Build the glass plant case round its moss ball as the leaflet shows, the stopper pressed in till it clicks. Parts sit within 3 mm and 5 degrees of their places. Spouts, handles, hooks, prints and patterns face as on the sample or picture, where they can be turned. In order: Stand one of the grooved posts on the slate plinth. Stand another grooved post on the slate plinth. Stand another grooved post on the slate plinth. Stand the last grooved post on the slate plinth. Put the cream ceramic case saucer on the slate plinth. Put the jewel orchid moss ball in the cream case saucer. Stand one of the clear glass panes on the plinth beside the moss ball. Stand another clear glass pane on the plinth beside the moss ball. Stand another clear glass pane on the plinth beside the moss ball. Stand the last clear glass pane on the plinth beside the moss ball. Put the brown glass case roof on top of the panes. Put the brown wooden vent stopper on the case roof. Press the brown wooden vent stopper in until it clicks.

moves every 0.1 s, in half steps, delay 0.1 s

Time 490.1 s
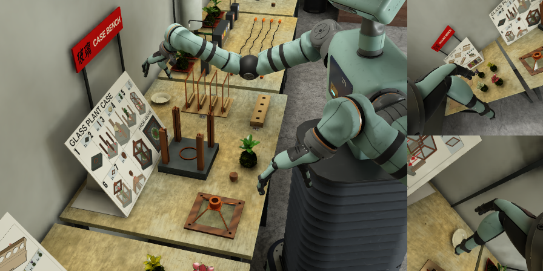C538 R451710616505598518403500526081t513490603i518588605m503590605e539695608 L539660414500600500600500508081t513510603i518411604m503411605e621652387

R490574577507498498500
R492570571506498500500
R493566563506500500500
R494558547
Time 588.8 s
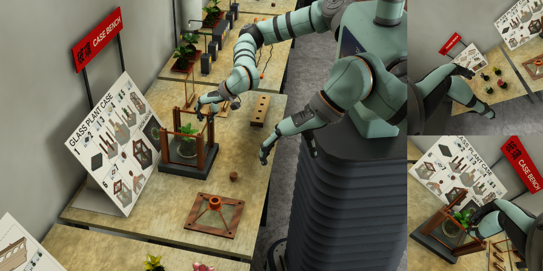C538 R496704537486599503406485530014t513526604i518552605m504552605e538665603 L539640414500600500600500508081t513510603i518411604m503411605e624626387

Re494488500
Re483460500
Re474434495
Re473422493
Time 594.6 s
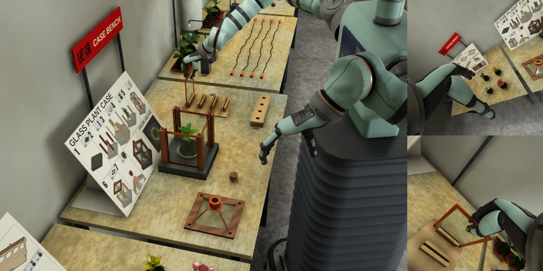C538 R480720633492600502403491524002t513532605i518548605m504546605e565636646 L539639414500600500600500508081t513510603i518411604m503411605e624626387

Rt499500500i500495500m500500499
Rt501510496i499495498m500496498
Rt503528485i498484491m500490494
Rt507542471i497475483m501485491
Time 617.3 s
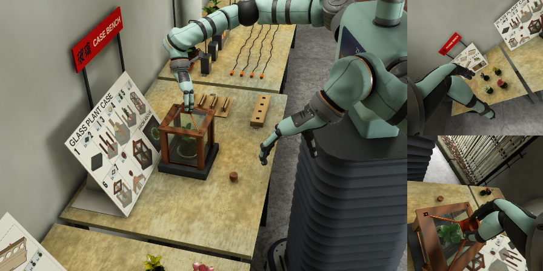C538 R482695543497600499521500402032t512517604i518561605m503562606e534644609 L539640414500600500600500508081t513510603i518411604m503411605e624626387

Rt501494500i500508500m500506500
Ri500505500
Rt501498500
hold
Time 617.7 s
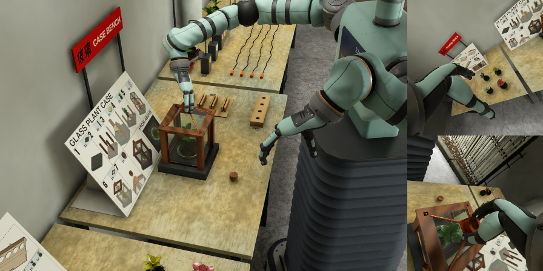C538 R482695543497600499521500402044t513511604i518567605m503567606e534644609 L539640414500600500600500508081t513510603i518411604m503411605e624626388

R503492503
R503486503
R502472505
R506462513
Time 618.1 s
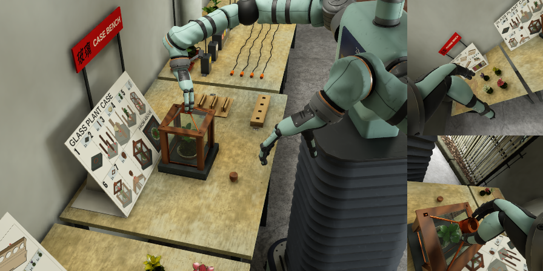C538 R482692543497600499521500402044t513511604i518567605m503567606e534643609 L539640414500600500600500508081t513510603i518411604m503411605e624626388

R512464534
R515472560
R522484584
R527492598
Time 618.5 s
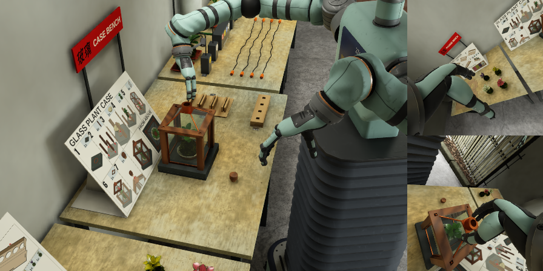C538 R486686555497600499521500402044t513511604i518567605m503567606e539639619 L539640413500600500600500508081t513510603i518411604m503411605e624626387

R529496605e545488566
R529498607e547486561
R527498607e549488555
R528498603
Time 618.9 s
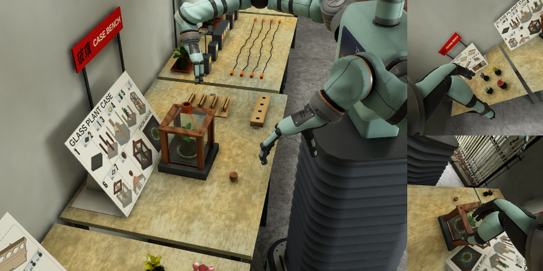C538 R492686578497600499521500402044t513511604i518567605m503567606e550637634 L539639414500600500600500508081t513510603i518411604m503411605e624626387

R526500591
R520498577
R514498551
R508498526
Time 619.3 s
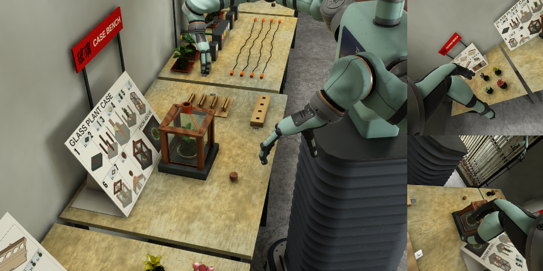C538 R496686595497600499521499402044t513511604i518567605m503567606e558635641 L539639414500600500600500508081t513510603i518411604m503411605e624626387

R503498510
hold
hold
hold
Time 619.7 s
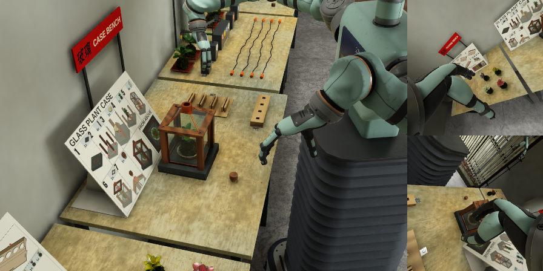C538 R496686596497600499521500402044t513511604i518567605m503567606e558635641 L539640414500600500600500508081t513510603i518411604m503411605e624626388

hold
R504496501
L503498503t500495501i500505501m500506500
L502502505499504502500t500489501i500511501m500511500
L499510515501510504500t500489501i500513501m500512500
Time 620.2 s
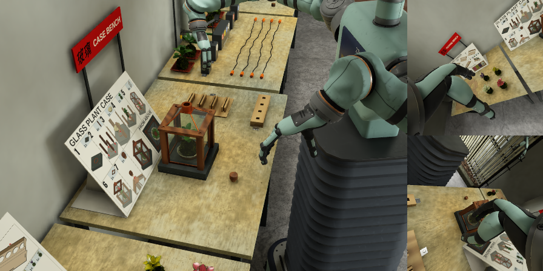C538 R496686596497600499521500402044t513511604i518567605m503567606e558635641 L539640414499600500600501508081t513508604i518414605m504414605e624626387

L497520527499518508500t500488500i500511500m500512500
L498530537501524511500t500489500i500511500m500512500
L497538546502528513500t500489500i500510500m500511500
L496540549501532515500t500495500i500503500m500502500
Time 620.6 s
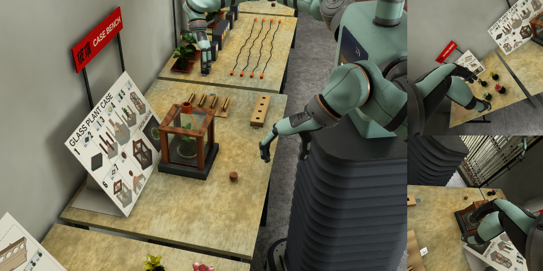C538 R496686596497600499521500402044t513511604i518567605m503567606e558635641 L537646421493600501599507493052t513493605i518429606m504429605e625633387

L496542549503534516500t500499500i500501500m500501500
L493540551506534515500t500500499i500501500m500501500
L492536554506534513500t500492499i500507499m500505499
L492530559505534510500t500499500i500502500m500502500e476538502
